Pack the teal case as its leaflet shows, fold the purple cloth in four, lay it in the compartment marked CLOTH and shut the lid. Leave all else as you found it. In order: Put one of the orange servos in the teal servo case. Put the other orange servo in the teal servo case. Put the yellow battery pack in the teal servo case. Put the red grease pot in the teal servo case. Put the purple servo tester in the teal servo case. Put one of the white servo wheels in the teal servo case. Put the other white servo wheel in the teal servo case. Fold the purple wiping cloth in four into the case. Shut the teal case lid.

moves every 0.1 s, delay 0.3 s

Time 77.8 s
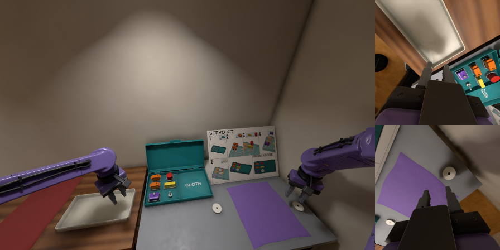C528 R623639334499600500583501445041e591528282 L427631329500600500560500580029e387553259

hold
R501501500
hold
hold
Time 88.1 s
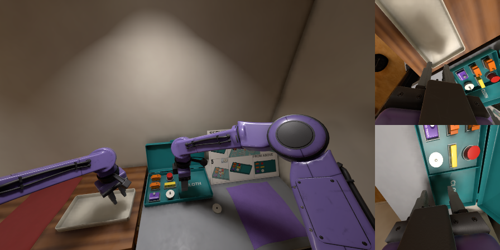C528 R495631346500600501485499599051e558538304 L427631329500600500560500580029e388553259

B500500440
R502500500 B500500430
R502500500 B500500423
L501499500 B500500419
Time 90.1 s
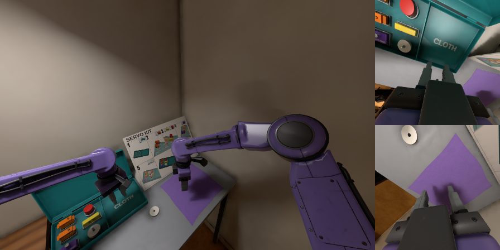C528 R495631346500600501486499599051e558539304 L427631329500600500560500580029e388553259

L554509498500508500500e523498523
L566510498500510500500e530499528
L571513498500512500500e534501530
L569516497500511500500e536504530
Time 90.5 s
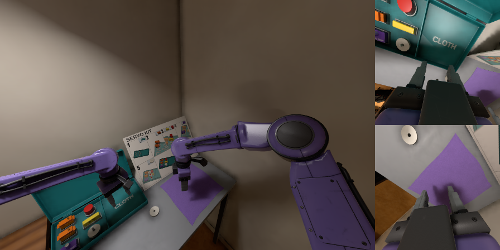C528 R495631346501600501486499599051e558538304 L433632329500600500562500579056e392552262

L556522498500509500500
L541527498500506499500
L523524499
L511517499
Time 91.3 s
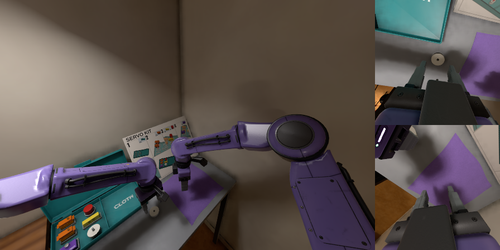C528 R495631346500600501486499599051e558538304 L462643328500600499573501568056e406555275

L499508500
L499516500
L499524500e501513506
L500527501501500500500e501516507
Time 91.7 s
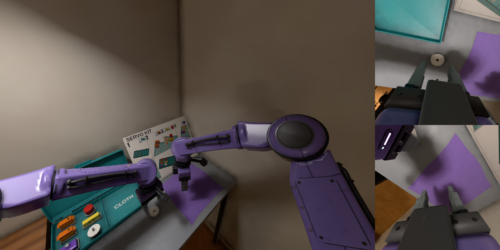C528 R495631346500600501486499599051e558538304 L462644328500600500573500568056e406556275

L500526501
L500523500
L499515500
hold
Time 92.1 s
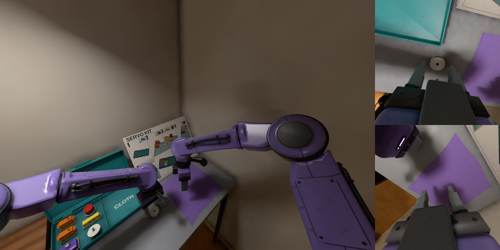C528 R495631346500600501486499599051e558538304 L462652328500600500573500568056e406560277

hold
hold
hold
R500500500500500500494 L500500499500500500460
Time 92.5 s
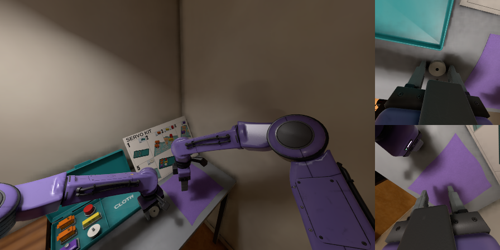C528 R495631346500600501486499599051e558539304 L462656328500600500573500568056e407562278

L500500500500500500460
L500500500500500500460
L500500500500500500490
R505501506500497500500 L501491500500500500490
R514503516500493500500 L501476500500500500490
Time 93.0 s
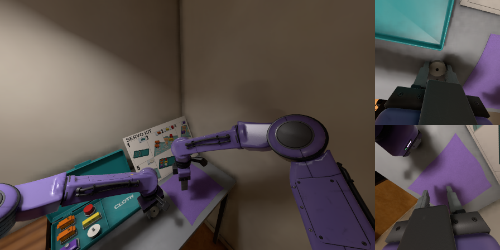C528 R495631346500600501486499599045e558539304 L462656328500600500573500568040e406562278

R523505526500488500500 L496459498e492480488
R529507532500483500500 L488446496e485475481
R530507533500480500500 L472448490e473476472
R529507532500478500500 L452462482e462483464
R528507531500478500500 L436479476e452493457
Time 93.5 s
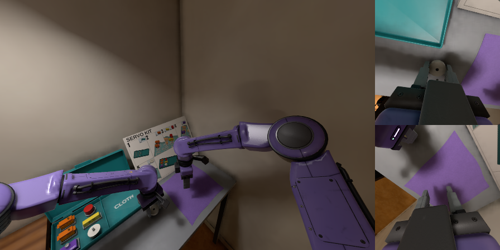C528 R499632351500600500478500598045e561542306 L461648328500600501573499568040e405557275

R526507531500478500500 L426492472e448501451
R526511531500478500500 L423497471e450507448
R527517531500479500500 L422500471e453511445
R524526527500481500500 L424501471e458515444
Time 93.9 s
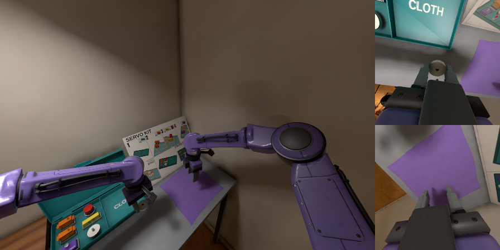C528 R508634361500600500456500590045e567548310 L447636323500600501573499568040e391552263

R518533520500486500500 L427503472e464519446
R510532511500491499500 L438509476e472520454
R505524505 L453517482499501501500e482519470
R501513502501498500500 L470521488e489515483
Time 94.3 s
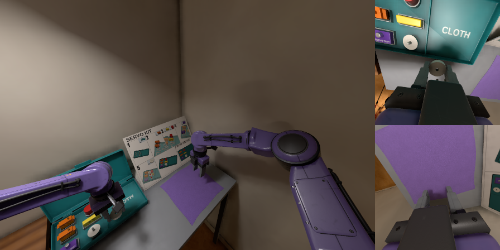C528 R516640370500600499437500577045e569556313 L423636314501600501573499568040e377557245

L483518494
L492512497
L496507499
hold
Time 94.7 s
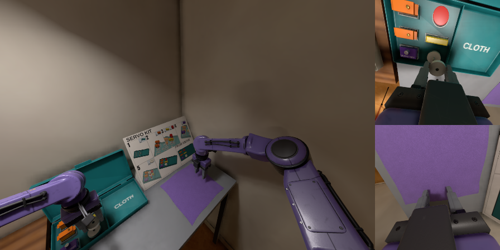C528 R518647373500600500432501574045e569560314 L409640309500600500574500568040e372562237

hold
hold
hold
L501502500
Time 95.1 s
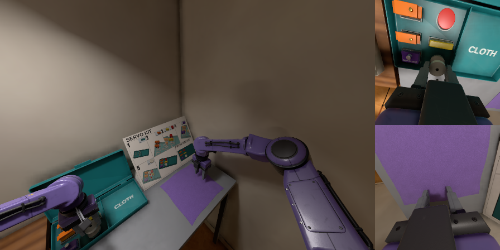C528 R518648373500600500432500573045e569560314 L407643308500600500574500567040e372563237

L500505500
L500508500
L500510500
L500513500
L500515500
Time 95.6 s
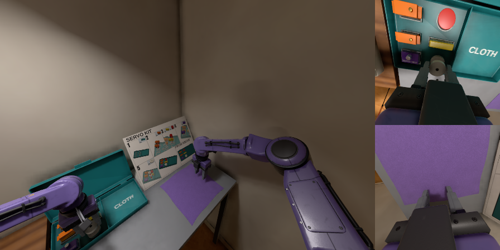C528 R518648373500600500432500574045e569560314 L407644308500600500574500568040e372563237

L500513499
L500508499
hold
hold
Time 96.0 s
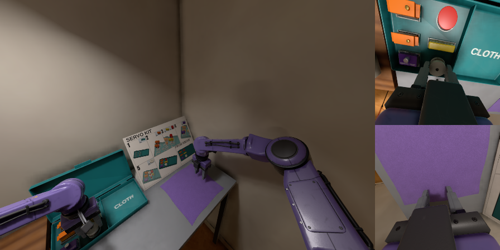C528 R518648373500600500432500574045e569560314 L407648308500600500574500568040e372564238

hold
L500502500500500500510
hold
hold
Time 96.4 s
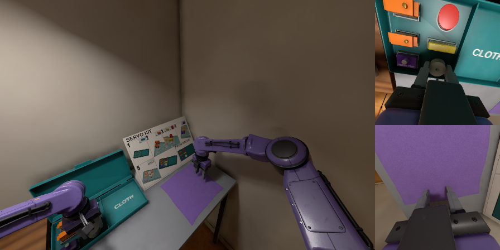C528 R518648373500600500432500574045e569560314 L407649308500600500574500568040e372564238

hold
L501497500
L502484500
L507470503500501500500e502491498
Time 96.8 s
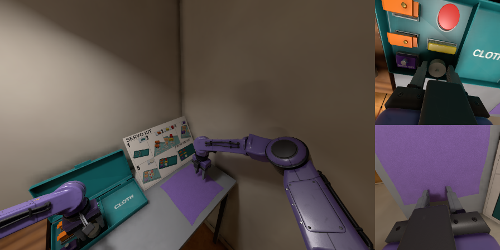C528 R518648373500600500432500574045e569560314 L407649308500600500574500568050e372564238

L521463510500507500500e508485509
L539466518499514500500e516482526
L556477527499523500500e525483544
L566488532499530500500e532487554
